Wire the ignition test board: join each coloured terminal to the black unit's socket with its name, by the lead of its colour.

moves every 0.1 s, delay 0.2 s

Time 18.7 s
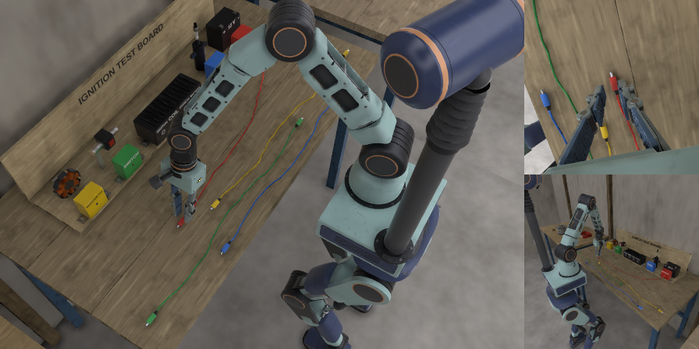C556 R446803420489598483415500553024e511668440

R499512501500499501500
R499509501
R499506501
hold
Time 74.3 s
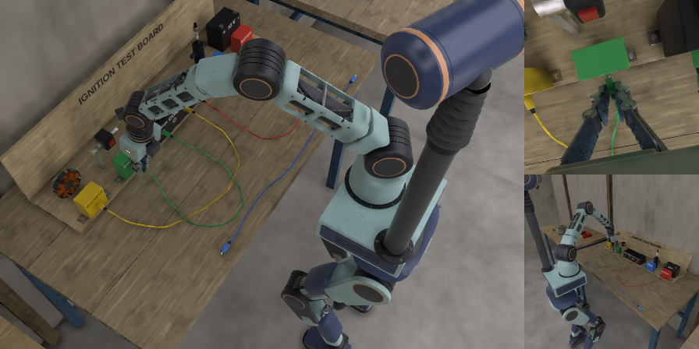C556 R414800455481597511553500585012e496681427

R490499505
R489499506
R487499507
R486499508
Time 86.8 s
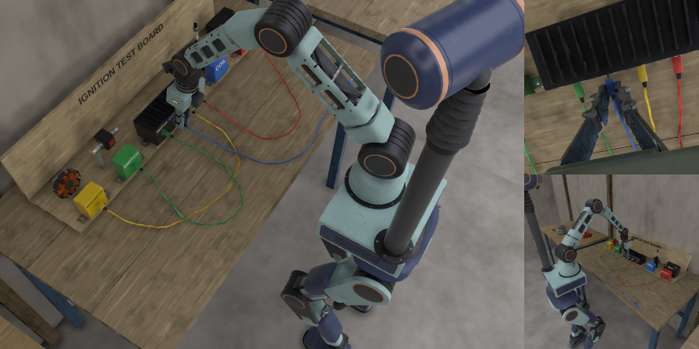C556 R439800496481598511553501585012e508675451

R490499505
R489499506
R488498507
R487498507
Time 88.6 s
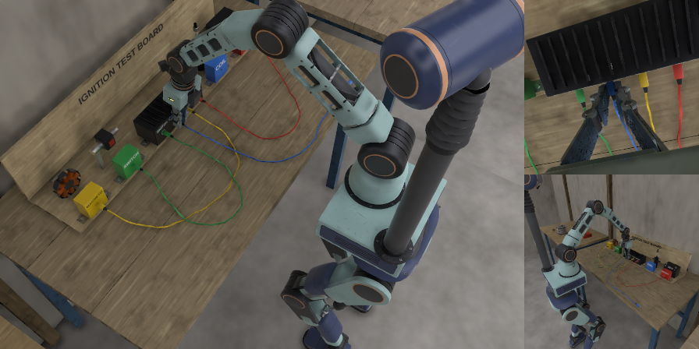C556 R438800497483598510553500585012e506676452

hold
hold
hold
hold
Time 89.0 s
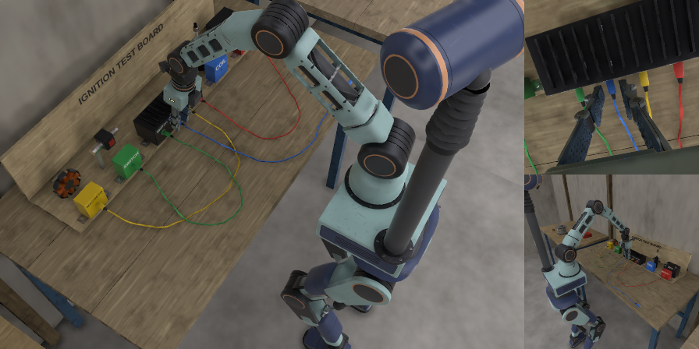C556 R438801497483598510553500585030e506676451

R502493500500501500500
R504480499
R513470500500504500500
R525468505500511500500
R537477511499515499500
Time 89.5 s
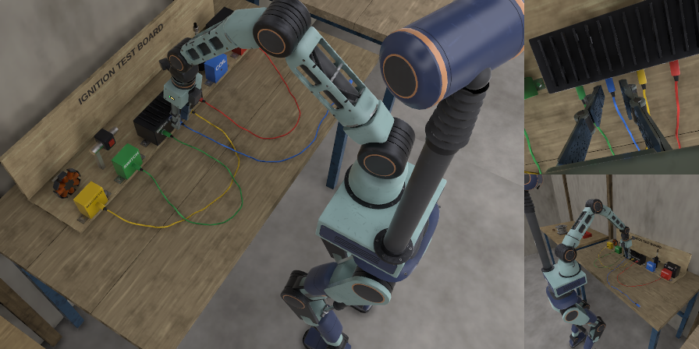C556 R439797496483598510554501584030e508674450

R546490517499516499500
R550499521500517500500
R552501522500518500500
R552501522500518499500
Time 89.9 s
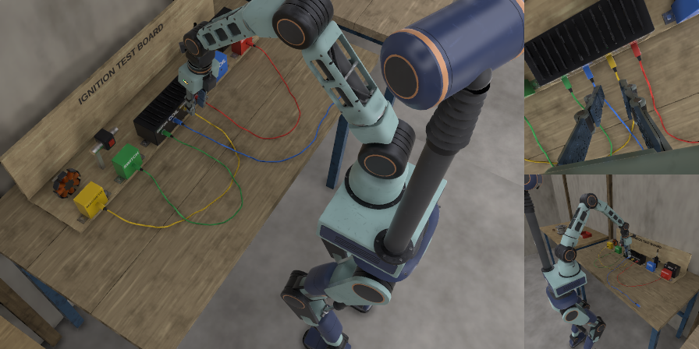C556 R454787501485598513569501572030e518665447

R551501521500517499500
R552501521500517499500
R551501521500516499500
R551502522500517499500
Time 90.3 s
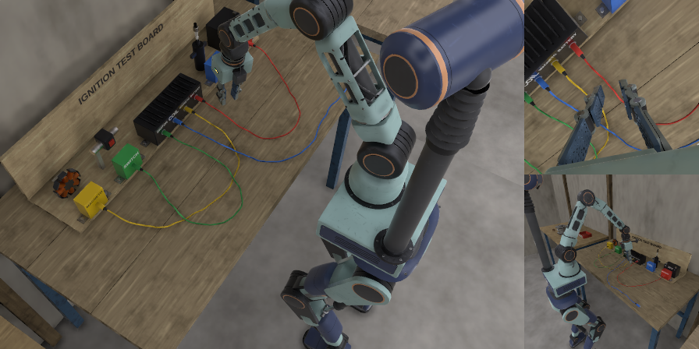C556 R477787510489598517586501551030e526660447

R552502522500517499500
R550501521501517500500
R552501521501517500500
R551501520500517499500
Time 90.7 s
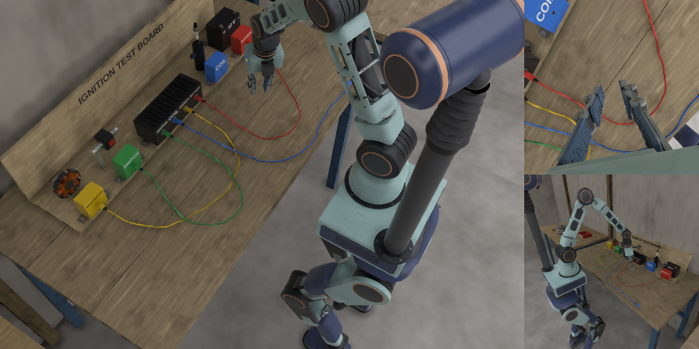C556 R499788519494598518596501528030e532658450

R551501521500517499500
R552502521500517499500
R552501521500517499500
R551502521500517499500
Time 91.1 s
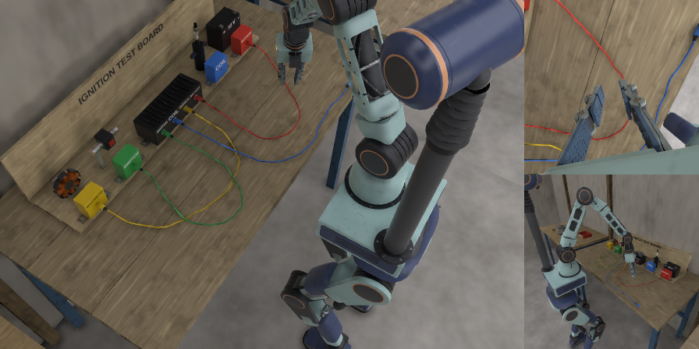C556 R519788527498598520600501505030e537657454

R551503521500517500500
R550506521501517500500
R551510521501517499500
R547514520500516499500
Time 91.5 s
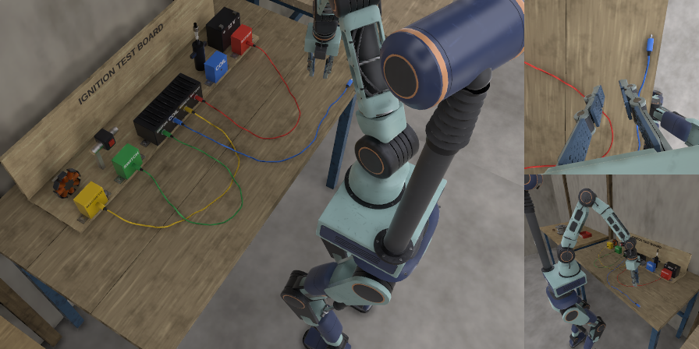C556 R542789536504598519598500480030e541659461

R542518517500515499500
R534519513501513499500
R522515509501509500500
R513510505500505500500
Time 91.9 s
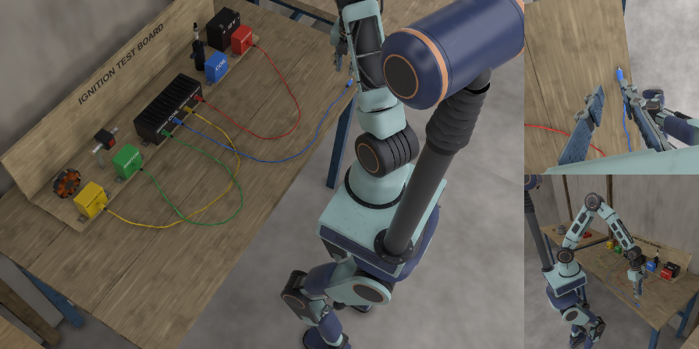C556 R566795545509598517588500453030e543665472

R506504502
hold
hold
hold
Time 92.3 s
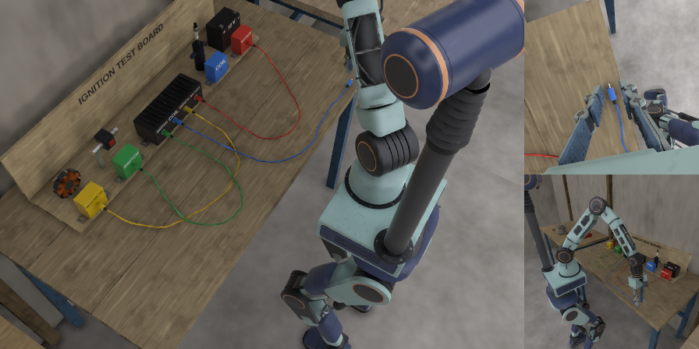C556 R573800548511598517584500445030e545668478

R495505496501499500494
R491511492501498500500
R490515491501497499500
R492517493500497499500
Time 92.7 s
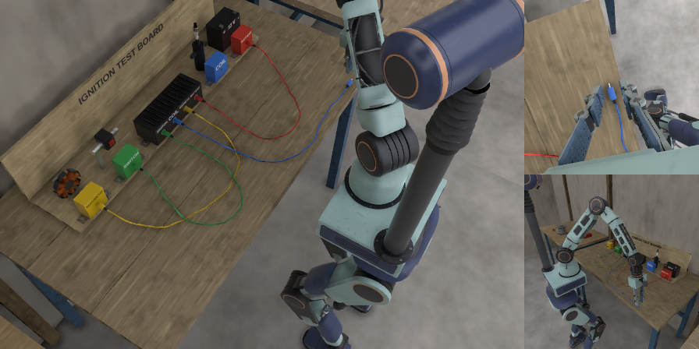C556 R572800547511598517584500446029e545668477

R495516496500498500500
R499514497
R499510499
R500506500
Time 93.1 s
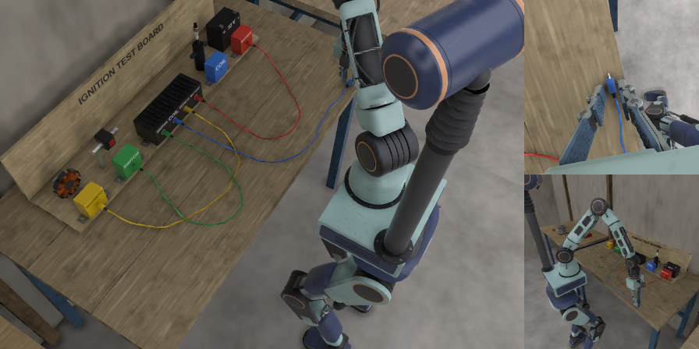C556 R568806544511598518586500449024e543670479

R500503500
R500503500500500500476
hold
hold
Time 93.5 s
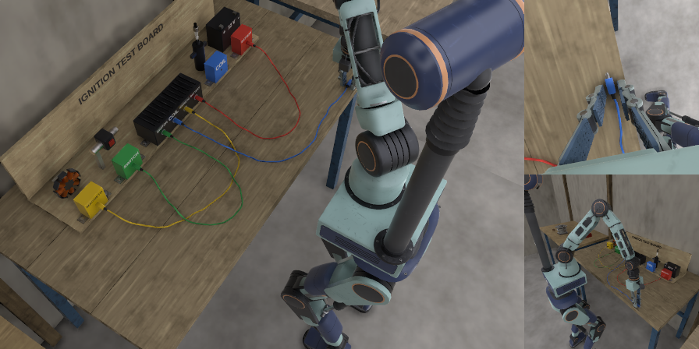C556 R568810544511598519586500449024e544671481

hold
hold
hold
hold
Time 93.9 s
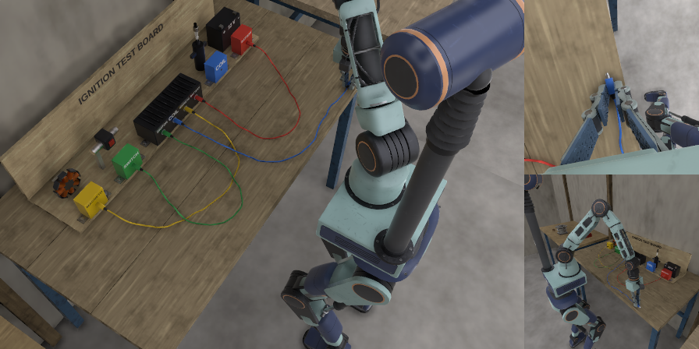C556 R569810543511598518586500449012e544671481

hold
R495490503500499500500
R491477506500496500500
R488467508500491500500
R482465510500486500500
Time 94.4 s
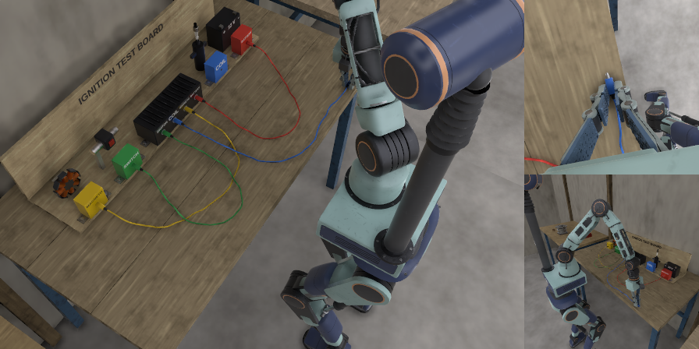C556 R568809544511598518586500450012e543671480

R473470514500483500500
R465478517500482500500
R461489519500482500500
R459497520500481500500
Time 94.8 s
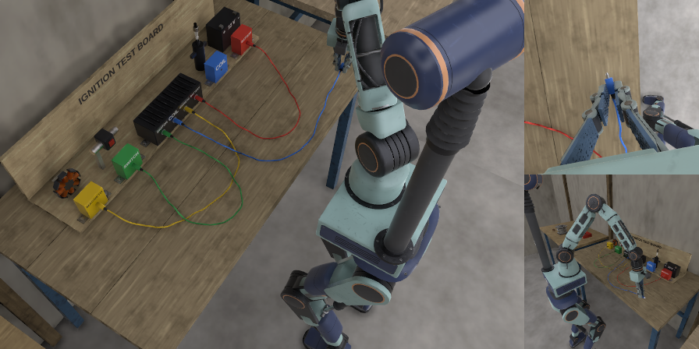C556 R561796548508598520593500464012e543665472

R457500521500481501500
R457500520500482501500
R457500519501482501500
R455500517501481501500
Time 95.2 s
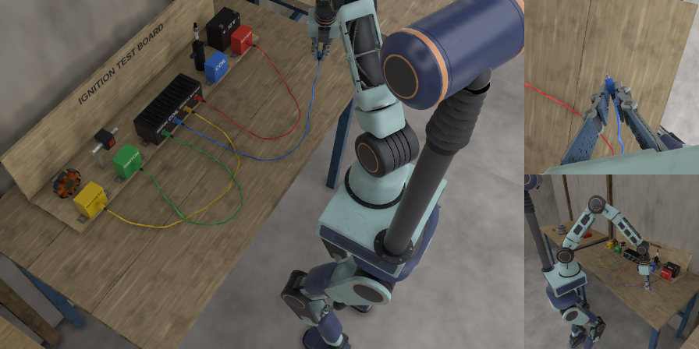C556 R542792557501598521600500495012e541667475

R455501512500482501500
R454501506500482500500e488510505
R454501497501482500500e487507500
R456502489501482501500e491502497
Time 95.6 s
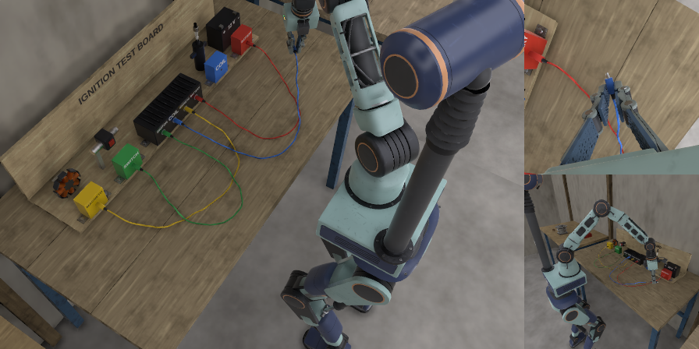C556 R523792565495598520598500522012e537673479

R460502479500481501500
R466502471500482500500
R470502465500482501500
R473503462500482501500
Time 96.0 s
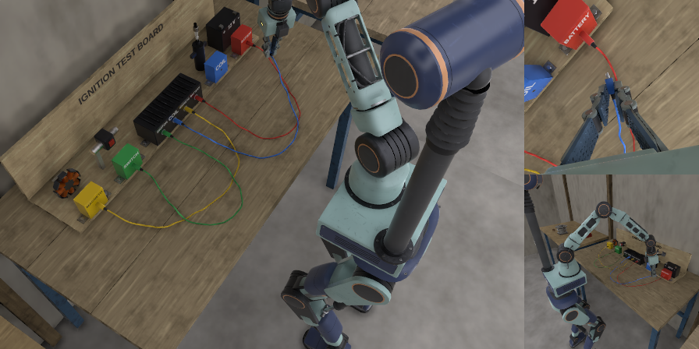C556 R503793560490598518587500549011e532674478

R472505464500482500500
R468508470499482500500
R467511484499483500500
R470514498499486500500
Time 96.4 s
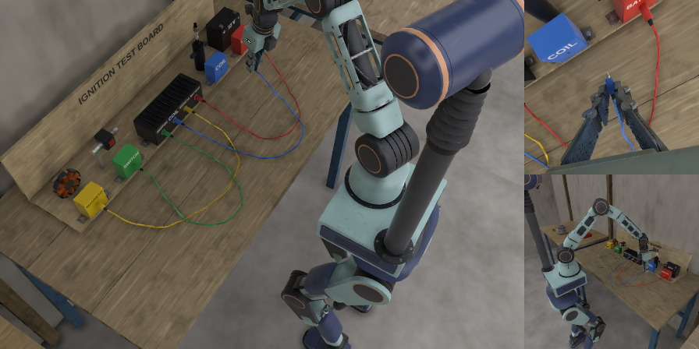C556 R490794545485598516571500571011e532670473

R476513506500491500500
R483509508500495501500
R491504505
hold
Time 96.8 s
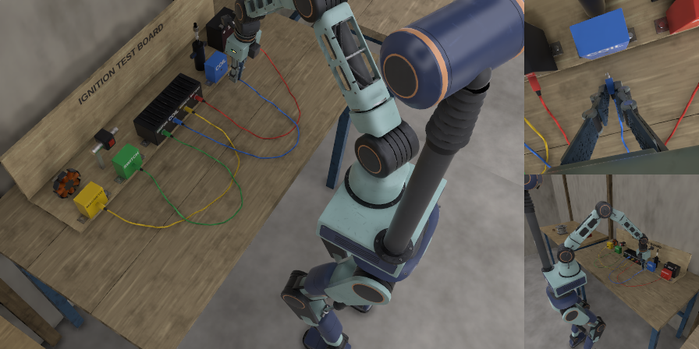C556 R477800542483598511555500584011e527676477

hold
R501500500
hold
hold
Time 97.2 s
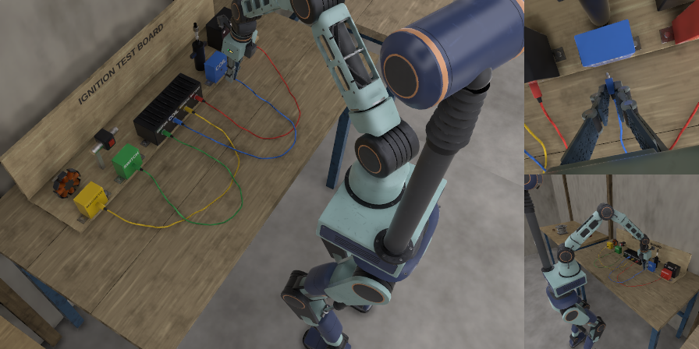C556 R475801543481598511553501585011e526678478

hold
R499500501
R499500503501500500500
R498500505
R498500506501500501500
R499500506
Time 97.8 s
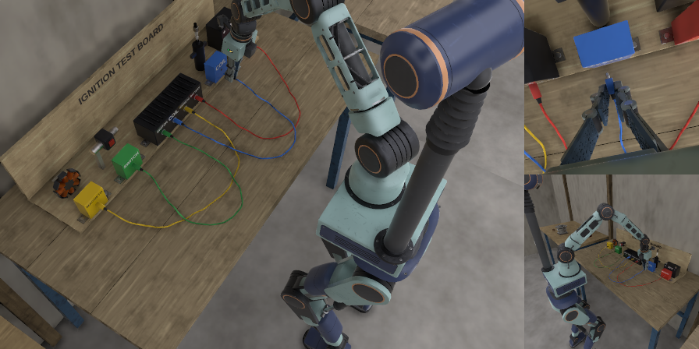C556 R475801544481598511553500585011e526678478

R499499506501500501500
R497499505
R496500504
R495500503
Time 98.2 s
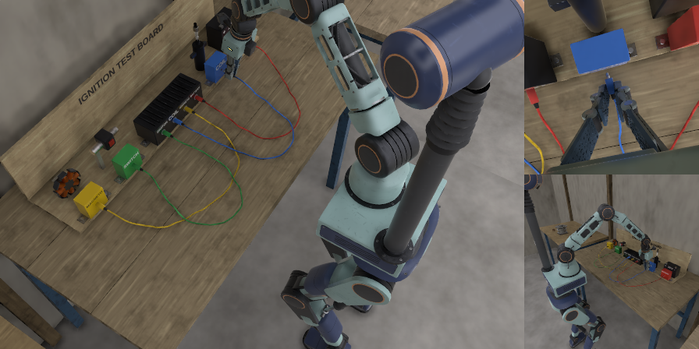C556 R474801547480597512553500585011e526679480

R495500502
R495499503
R494499504
R492499504
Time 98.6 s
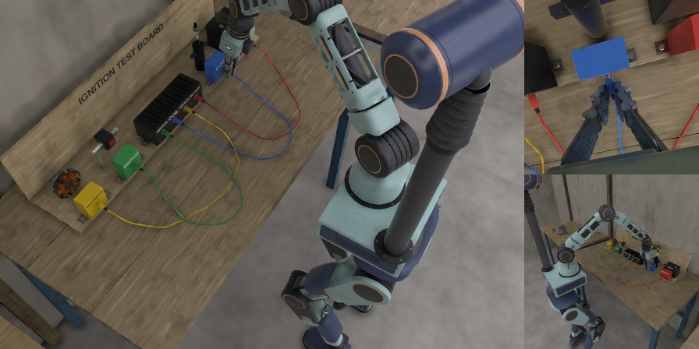C556 R473801548481597512553500585011e525680480

R491499505
R490499506
R489499507
R489499507
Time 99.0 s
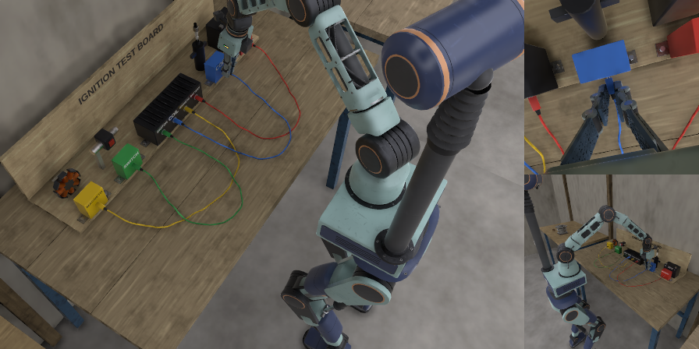C556 R472800548482598511553500585011e524682481

R488499507
R486499508
R499501501501500500500
R499501501502500502500
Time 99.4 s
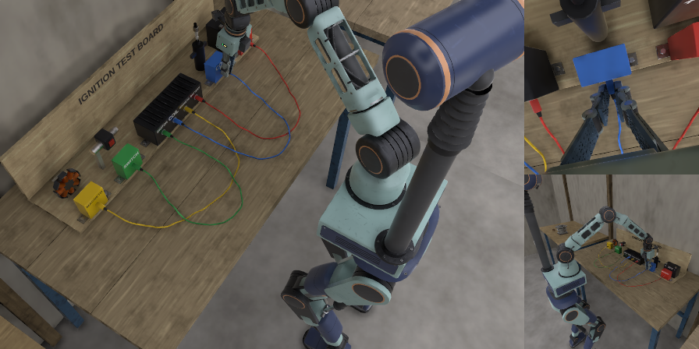C556 R471800549482598511553500585012e523683481

hold
hold
hold
R498500501
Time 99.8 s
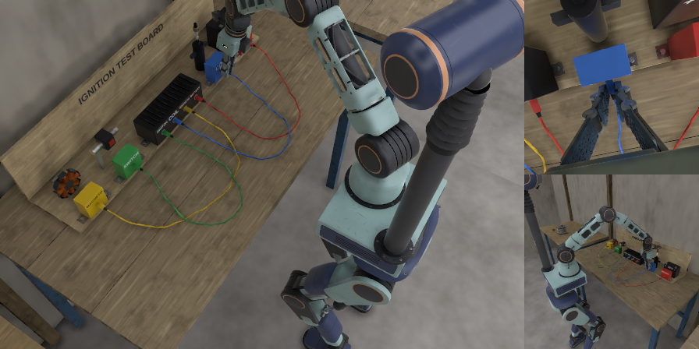C556 R471800549482598512553500585012e524682481

R498500501501500501500
R499499500
R500499499
hold
hold
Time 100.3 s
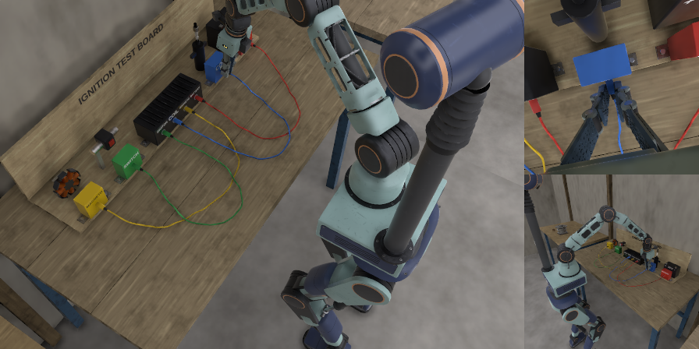C556 R471801549481597512553499585012e524682480

R500499499500500501518
hold
R501500500
hold
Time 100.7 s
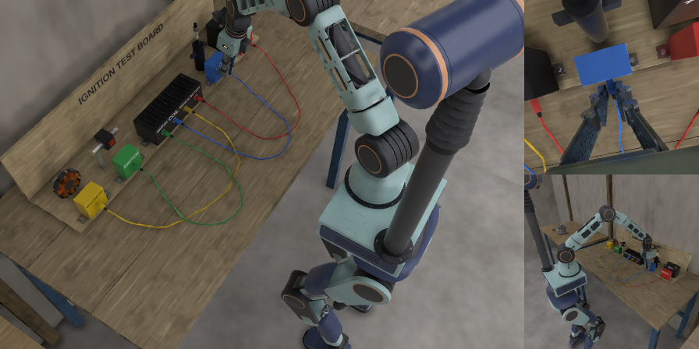C556 R471800548481597512553500585020e524681480

R501497500
R503485499
R506471497500500500511
R514461492
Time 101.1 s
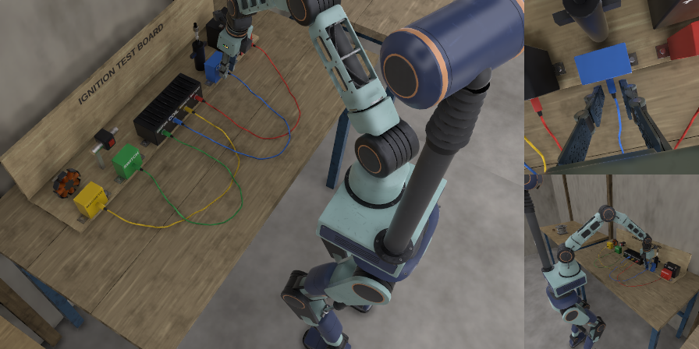C556 R471799548480597512553500585030e525681480

R522457487500500500525
R531460481
R536467477500500499513
R537471477
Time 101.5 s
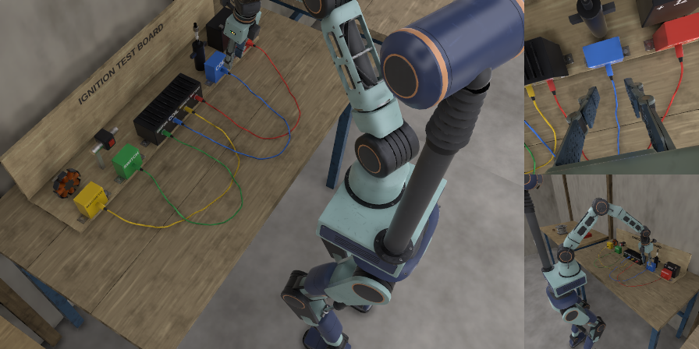C556 R477784545480597513553499585047e532670473

R533475479
R525482484
R517488489
R508495495
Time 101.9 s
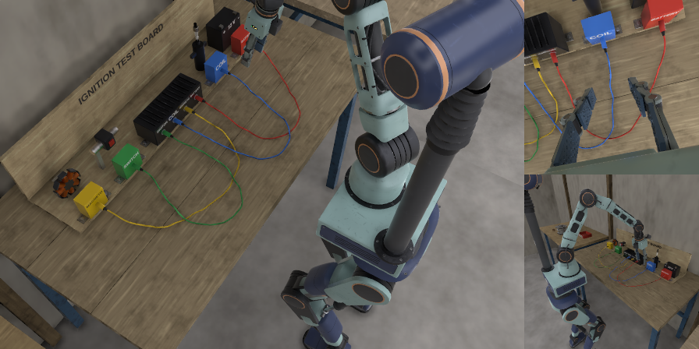C556 R493770535480597514553499585060e543658461

R502499499499500500500
hold
hold
hold
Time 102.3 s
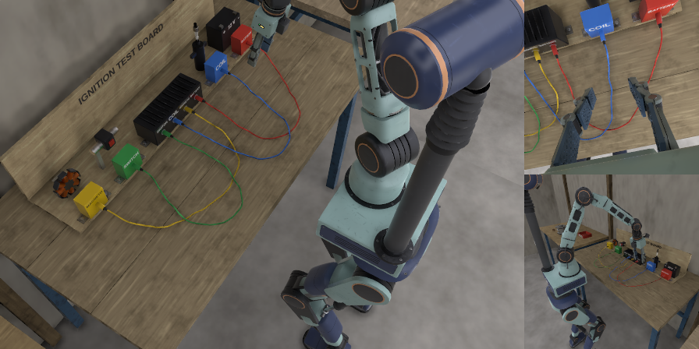C556 R497768533480597513553499585060e547655457

hold
hold
hold
hold
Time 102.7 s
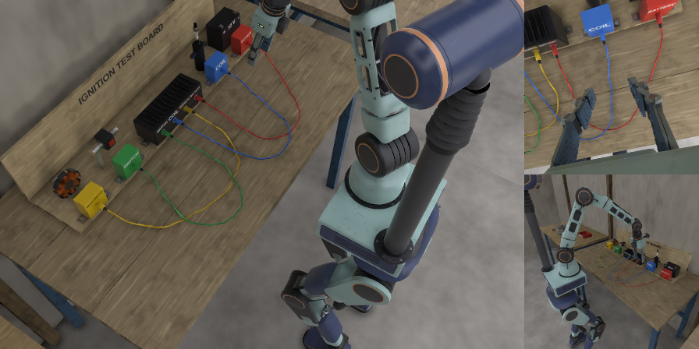C556 R497768533480597513553500585060e547655457

hold
hold
hold
hold
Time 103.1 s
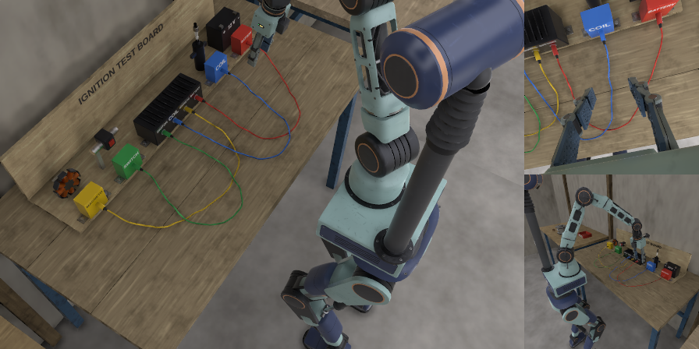C556 R497768533480597513553500585060e547655457

done
